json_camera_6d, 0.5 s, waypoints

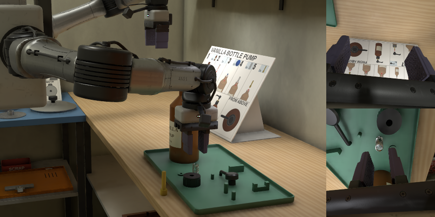R 79 96 1189, -1 97 22, -95 6 -30, 28. L -22 -208 1529, -1 98 22, -33 -21 92, 94. Base. Camera 443, 1 -97 -22
{"right": {"position": [0.079, 0.096, 1.189], "rotation": [0.310, 0.216, -0.926, -0.951, 0.059, -0.304], "gripper": 0.028}, "left": {"position": [-0.022, -0.208, 1.529], "rotation": [-0.945, 0.065, -0.321, -0.328, -0.212, 0.921], "gripper": 0.094}, "base": [0.000, 0.000, 0.000]}

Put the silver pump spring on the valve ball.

{"right": {"position": [0.082, 0.139, 1.202], "rotation": [0.309, 0.216, -0.926, -0.951, 0.060, -0.304], "gripper": 0.028}, "left": {"position": [-0.022, -0.208, 1.529], "rotation": [-0.945, 0.065, -0.321, -0.328, -0.212, 0.921], "gripper": 0.094}, "base": [0.000, 0.000, 0.000]}
